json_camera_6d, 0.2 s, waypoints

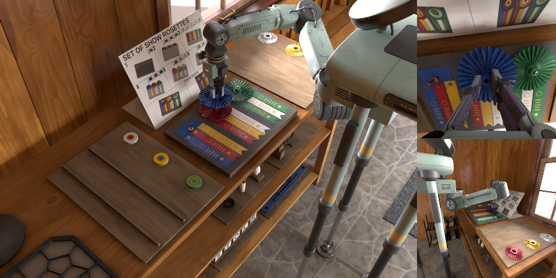R 27 -177 1595, 1 69 72, 73 -49 47, 19. Base. Camera 1132, 0 -69 -72
{"arm": {"position": [0.027, -0.177, 1.595], "rotation": [-0.680, -0.526, 0.511, 0.733, -0.493, 0.468], "gripper": 0.019}, "base": [0.000, 0.000, 0.000]}

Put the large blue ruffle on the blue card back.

{"arm": {"position": [-0.006, -0.145, 1.563], "rotation": [-0.712, -0.506, 0.486, 0.702, -0.515, 0.493], "gripper": 0.015}, "base": [0.000, 0.000, 0.000]}
